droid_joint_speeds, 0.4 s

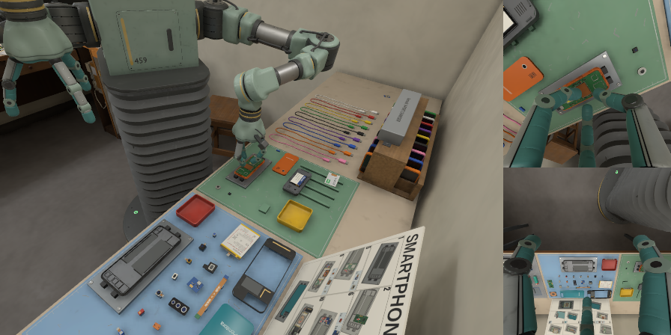R joints 106 49 -74 118 -120 140 110, 390 -229 314, 0 0 -100, 0 100 0, 142, tips 0 -82 147, 71 41 147, -71 41 147. L joints 84 43 -97 122 -130 100 -12, 405 177 58, 0 0 -100, 48 -88 0, 22, tips 0 19 147, 16 -9 147, -17 -9 147. Torso joints 346. Base. Camera 981 -130 584, -66 38 -65, 45 89 6

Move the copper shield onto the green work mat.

[0.00, 0.00, 0.00, 0.00, 0.00, 0.00, 0.00, 0.00, 0.000, 0.000, 0.000, 0.000, 0.000, 0.000, 0.000, 0.000, 0.000, 0.00, 0.07, 0.00, 0.02, 0.00, 0.00, 0.01, 0.85, 0.000, 0.000, 0.000, 0.000, 0.000, 0.000, 0.000, 0.000, 0.000, 0.000, 0.000, 0.000, 0.000]
